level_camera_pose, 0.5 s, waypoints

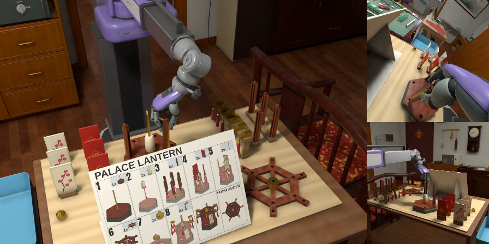R -59 798 946, 7 99 -7, -99 7 -10, 9, tips 16 37 123, 22 66 122, 4 56 117, -8 31 78, -18 32 70. Base. Camera 1803, 0 64 77, 100 1 0
R485700486507599493401507490009t500500500i500500500m500500500r500500500l500500500 B500500500

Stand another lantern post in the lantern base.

R485704486508599493401507490000t501514494i499491498m501495498r500500499l501500500
